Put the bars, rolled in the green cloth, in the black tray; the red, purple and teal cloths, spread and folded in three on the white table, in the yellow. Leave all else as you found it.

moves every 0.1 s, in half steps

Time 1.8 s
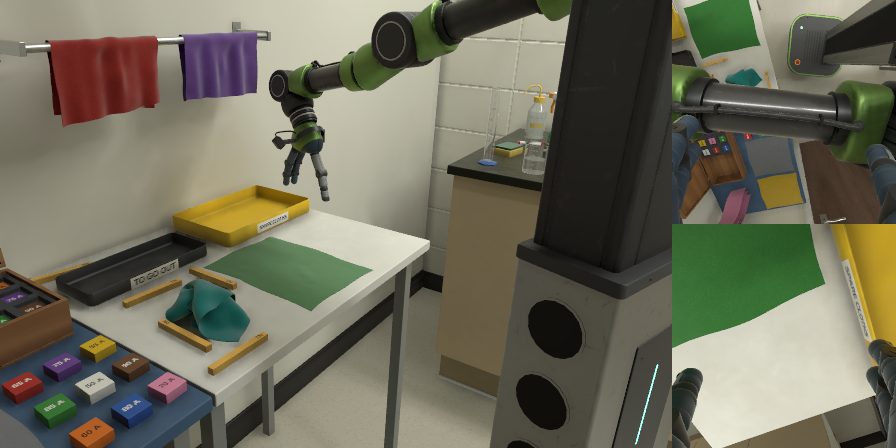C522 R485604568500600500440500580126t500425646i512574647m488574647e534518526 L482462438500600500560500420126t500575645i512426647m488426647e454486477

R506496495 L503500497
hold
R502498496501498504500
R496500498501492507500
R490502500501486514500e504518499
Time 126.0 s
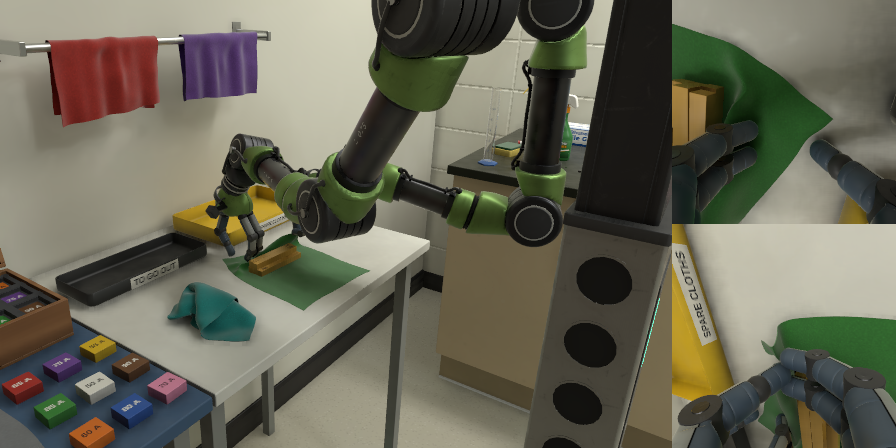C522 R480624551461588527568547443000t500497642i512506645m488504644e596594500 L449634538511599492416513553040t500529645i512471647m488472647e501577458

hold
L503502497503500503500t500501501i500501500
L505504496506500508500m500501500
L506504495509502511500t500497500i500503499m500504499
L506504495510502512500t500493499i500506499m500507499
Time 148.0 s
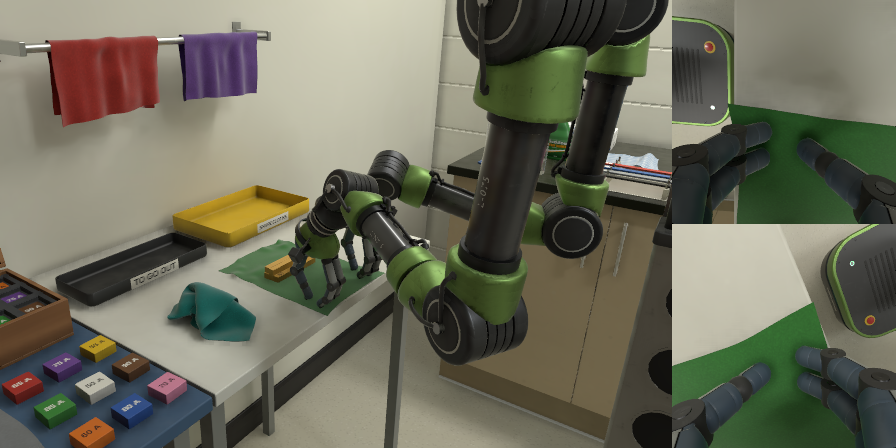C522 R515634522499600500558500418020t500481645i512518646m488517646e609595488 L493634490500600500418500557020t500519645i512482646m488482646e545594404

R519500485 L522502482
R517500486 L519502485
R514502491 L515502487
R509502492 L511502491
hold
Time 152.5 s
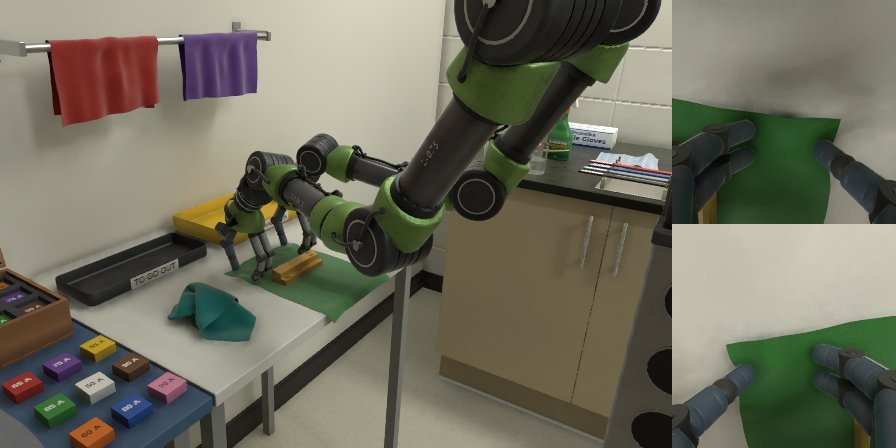C522 R478634551500600500579500439045t500468645i512531647m488531647e571584505 L455634518500600500417500555046t500532646i512469647m488469647e520581437

R502506499
L502502499
Li500501500
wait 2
R503500497t500501500i500499500m500499500 Lt500499500m500501500
Rt500505499i500496499m500496499 L502502496t500495499i500504499m500504499
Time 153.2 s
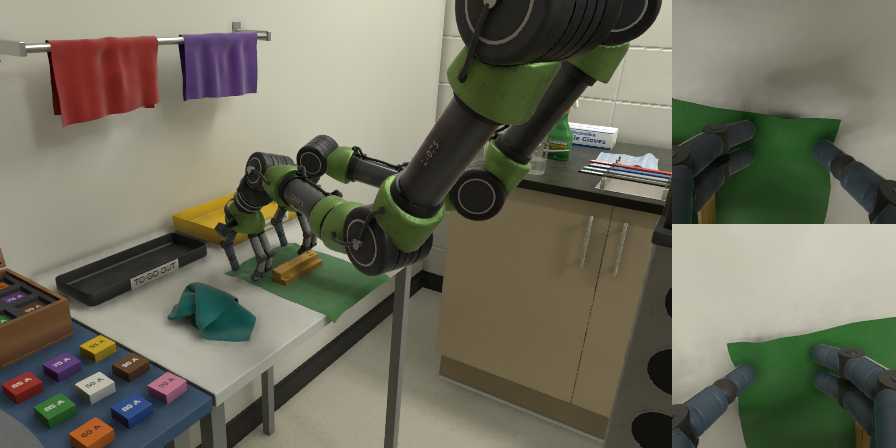C522 R478634551500600500579500439045t500468645i512531647m488530647e571584506 L455634518500600500417500555045t500532646i512469647m488469647e520580438

R505500496t500511498i500491498m500491498 L505502496t500489497i500508498m500509498
R505500496t500517495i500486497m500486497 L506502495t500483495i500513497m500514497
Rt500518494i500485496m500485496 Lt500482494i500515497m500515496
R505498496t500512497i500489498m500490498 L505498496t500488497m500511498
Rt500489505i500507503m500508503 L505498496t500496500i500506500m500505500
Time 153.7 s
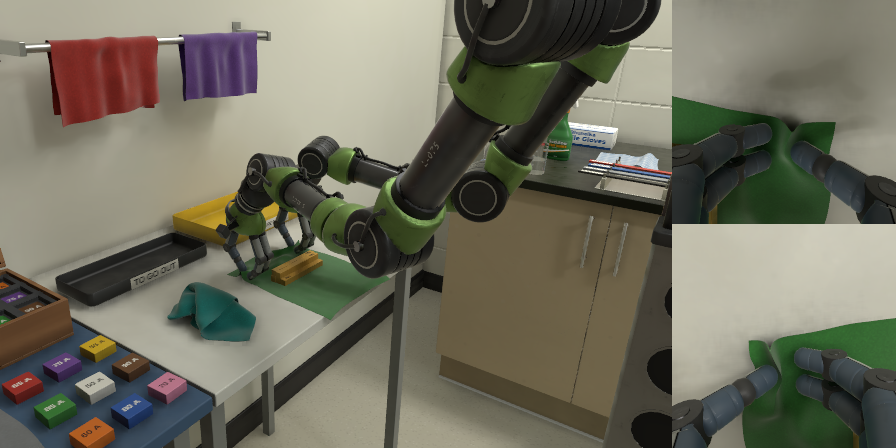C522 R479635551500600500579500439010t500488640i512515643m488515643e572584505 L456635518500600500417500555010t500512640i512484643m488485643e520581437

R505498496t500487506i500509504m500510504 L505498496t500501502i500501501m500501501
R505498496t500488504i500509503m500509503 L505498496t500505503i500497502m500497502
Rt500496501i500503501m500502501 L505498496t500508503i500494502m500494502
R505500496 L505500496t500511503i500492502m500492502
R505500496 L505500496t500507503i500495502m500494502
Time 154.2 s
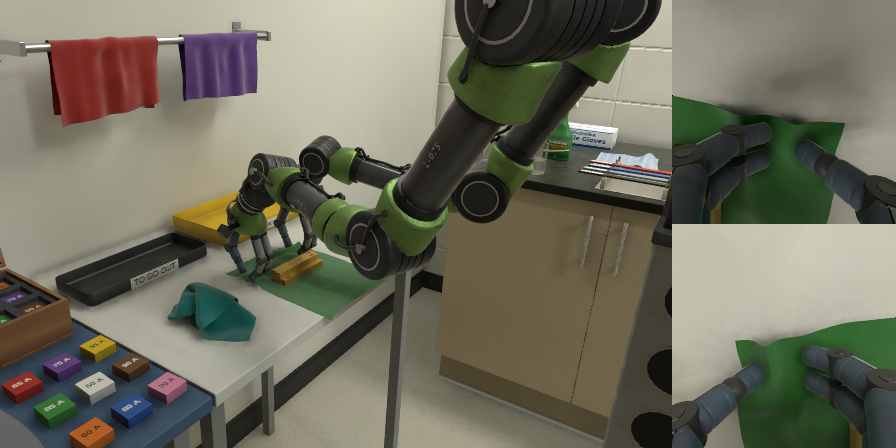C522 R479634550500600500579500439030t500476645i512523646m488523646e573585505 L456635517500600500417500555020t500519644i512481645m488482645e521581436

Rt500505499i500497499m500497499 L505500496
R505500496t500511497i500492498m500492498 L505500496t500502501
R505500496t500518494i500487496m500487496 L505500496t500495498i500503499m500504499
R505500496t500520492i500484495m500484495 L505502496t500489496i500508498m500509498
Rt500514494 L505500496t500484494i500512496m500512496
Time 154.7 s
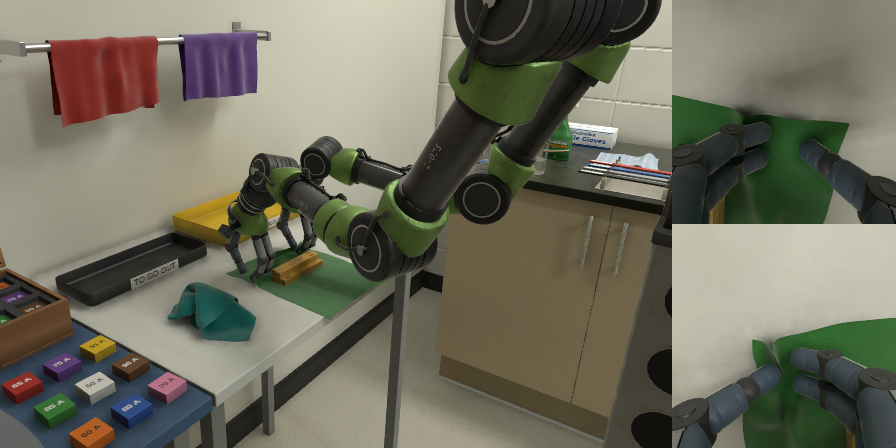C522 R480635550500600500579500439003t500492640i512511643m488511643e573585504 L457635517500600500417500555019t500518644i512482645m488482646e521582436

R505498496t500488505i500508503m500508503 L505500496t500487495m500511497
Rt500482508i500512505m500512505 Lt500494499i500506499m500506499
Rt500482507i500512505m500513505 Lt500501502i500501501m500501501
Rt500493502i500505502m500505502 Lt500513506i500490504m500489504
hold
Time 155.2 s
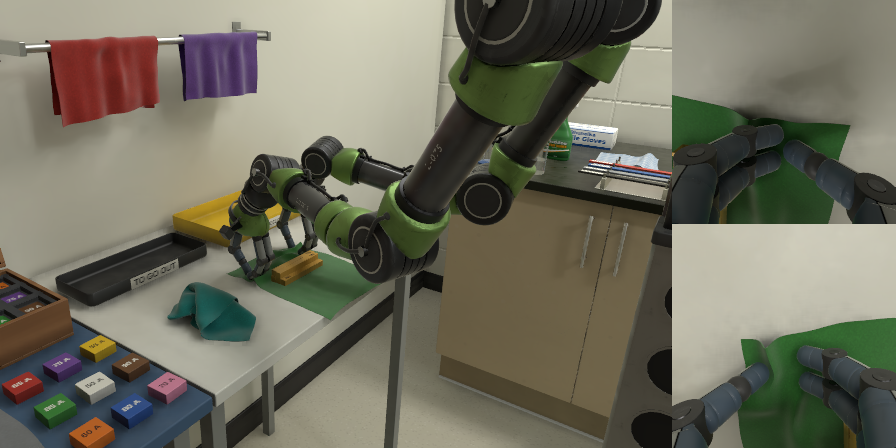C522 R480634550500600500579500439023t500479646i512519647m488519647e574585504 L457635516500600500417500555003t500510642i512490644m488490644e522582435

hold
R502498499 Lt500505501i500494501
Lt500503501m500496501
Lt500504501i500495501m500495501
Rt500501500
Lt500504501m500495501
L502504499t500505501i500497502
Li500497502m500496501
L499504498t500505501
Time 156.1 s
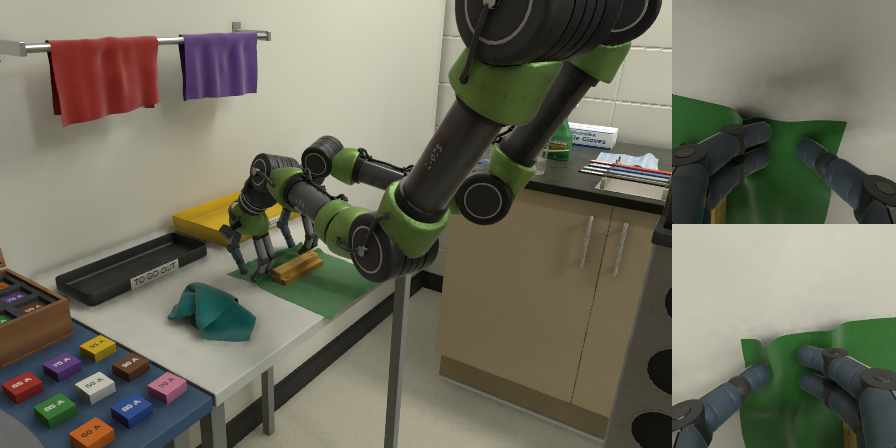C522 R480634550500600500579500439023t500480645i512519647m488519647e574585504 L457635517500600500417500555020t500519645i512482646m488481646e522582436

L496504501t500505501m500496501
L493504504
L491504505t500505501i500495501
L493504504
L494500502
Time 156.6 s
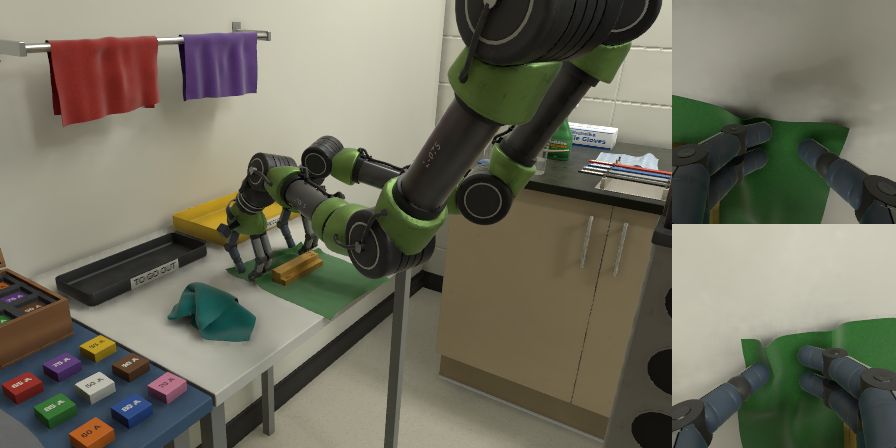C522 R480634550500600500579500439022t500480645i512519647m488519647e574585504 L456635518500600500417500555021t500520645i512482646m488480646e520581437

L497496500i500495502
L499492498
L499488498t500505501i500495502
L499488498t500499500i500498500m500501500
L499490498t500500499i500499499m500499500
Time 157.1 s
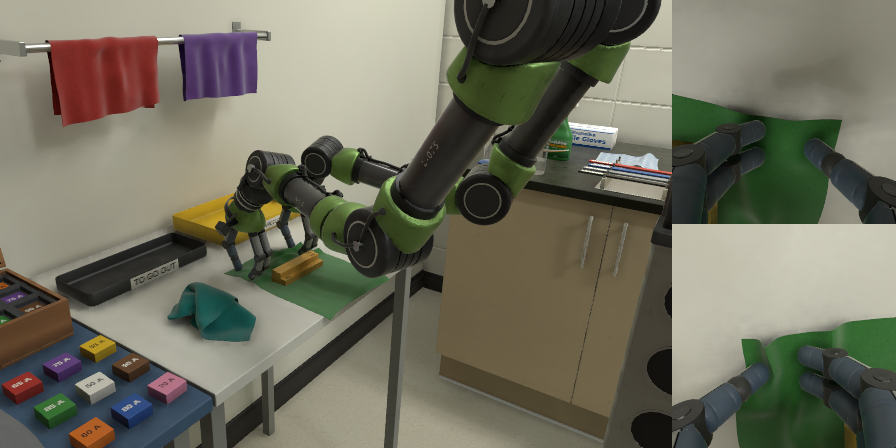C522 R480634550500600500579500439022t500480645i512519647m488519647e574585504 L455633518500600500417500555030t500525646i512476648m488478647e520581437

hold
L500496500i500500499
hold
Lt500503500i500498499m500497499
hold
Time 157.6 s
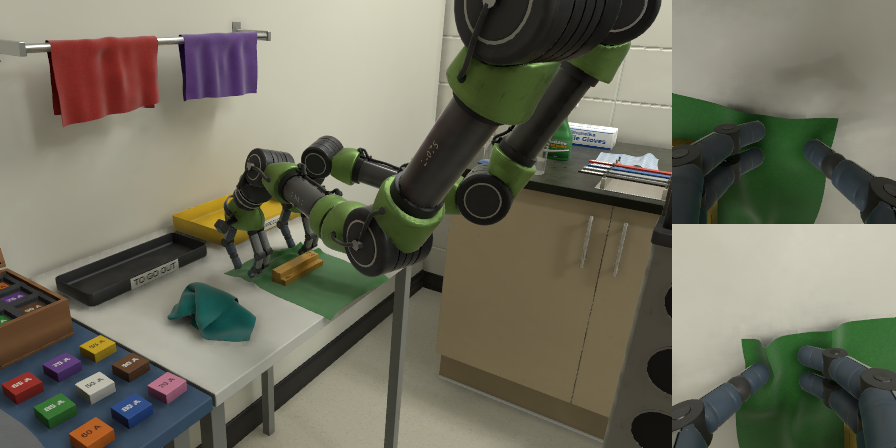C522 R480634550500600500579500439022t500480645i512519647m488519647e574585504 L455633518500600500417500555031t500524645i512477647m488477647e520581437

Li500498500
Lm500499500
Lt500503500i500497500m500497500
L500498500i500497500
hold
hold
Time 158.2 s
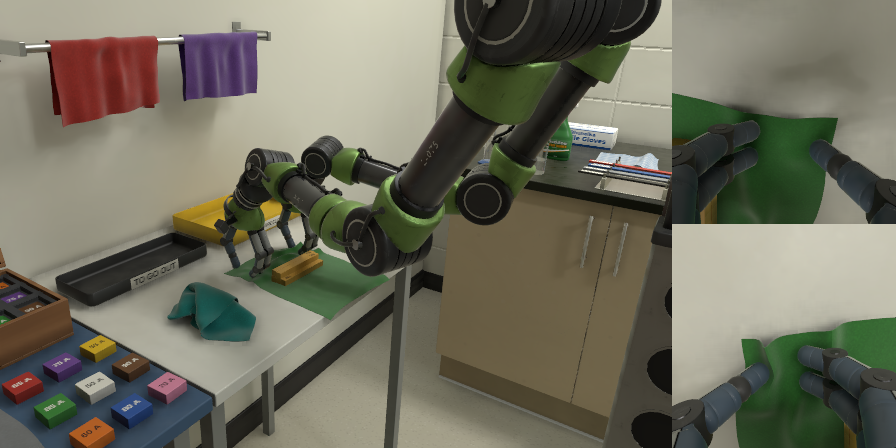C522 R480634550500600500579500439022t500480645i512519647m488519647e574585504 L455633518500600500417500555040t500529645i512472646m488472646e520580438

Lt500503500i500497500m500497500
Li500497500
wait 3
L502500499
L502502499
L502506499
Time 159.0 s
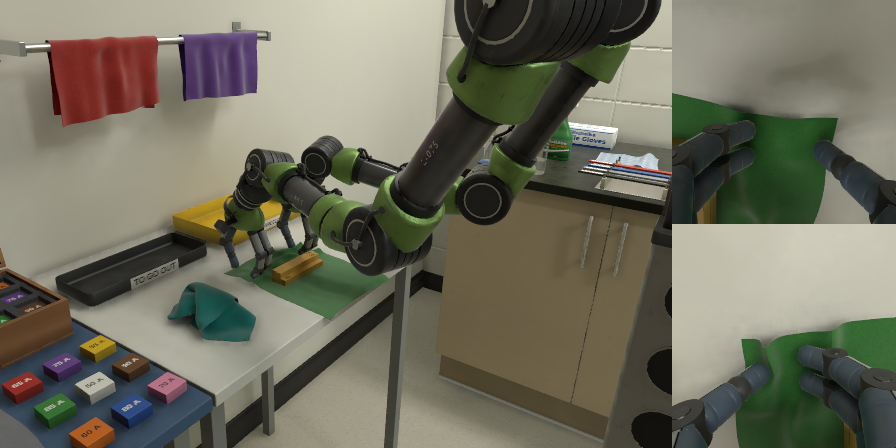C522 R480634550500600500579500439022t500480645i512519647m488519647e574585504 L455633518500600500417500555045t500532645i512469646m488469646e520580438

L502508499
L502508499
L500508497
hold
hold
L502500499t500499500
